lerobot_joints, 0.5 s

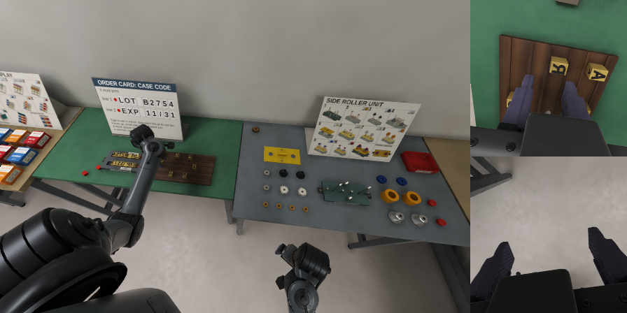R joints -1 10 -36 114 24 -109 13, 350 -100 922, 0 0 -100, 0 -100 0, 94. L joints -4 18 35 96 53 -111 38, 285 598 923, 0 1 -100, 82 57 0, 37. Torso joints 548. Base. Head 42 59. Camera 211 46 1666, 39 35 -85, 67 -74 0
{"right_j1.pos": -1.4, "right_j2.pos": 10.3, "right_j3.pos": -35.9, "right_j4.pos": 114.3, "right_j5.pos": 24.2, "right_j6.pos": -108.6, "right_j7.pos": 13.4, "right_grip.pos": 100, "left_j1.pos": -3.7, "left_j2.pos": 17.9, "left_j3.pos": 34.9, "left_j4.pos": 95.5, "left_j5.pos": 53.3, "left_j6.pos": -110.6, "left_j7.pos": 38.1, "left_grip.pos": 39, "t1.pos": 547.6, "forward.pos": 0.0, "left.pos": 0.0, "turn_left.pos": 0.0, "pan.pos": 42.0, "tilt.pos": 58.5}

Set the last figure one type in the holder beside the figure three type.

{"right_j1.pos": -1.5, "right_j2.pos": 10.3, "right_j3.pos": -35.9, "right_j4.pos": 114.3, "right_j5.pos": 24.2, "right_j6.pos": -108.5, "right_j7.pos": 13.4, "right_grip.pos": 100, "left_j1.pos": -0.3, "left_j2.pos": 17.8, "left_j3.pos": 15.9, "left_j4.pos": 98.3, "left_j5.pos": 54.5, "left_j6.pos": -111.2, "left_j7.pos": 55.4, "left_grip.pos": 39, "t1.pos": 547.6, "forward.pos": -0.1, "left.pos": -0.1, "turn_left.pos": 0.0, "pan.pos": 41.9, "tilt.pos": 58.5}
